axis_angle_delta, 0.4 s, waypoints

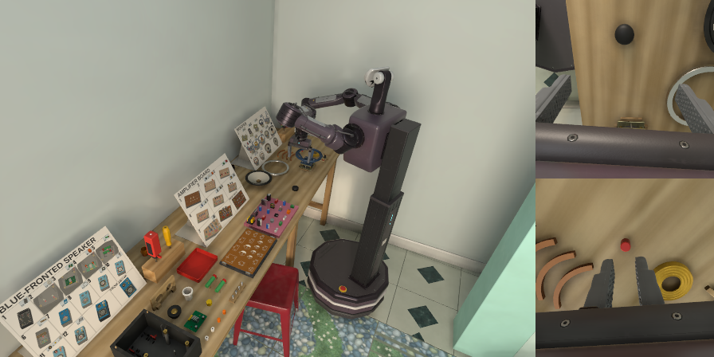R 629 -184 878, -1 0 -100, -44 -90 0, 22. L 364 181 1010, 0 -1 -100, 96 27 0, 110. Base. Camera -634 1457 1964, 58 -59 -57, -70 -71 3

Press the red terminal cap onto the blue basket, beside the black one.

right position: 0.3 -0.2 -0.6; rotation: -0.43 -0.41 -0.81 1.1
left position: -0.1 -0.1 0.1; rotation: 0.91 0.20 0.38 0.5
base: 0.0 0.0 0.0
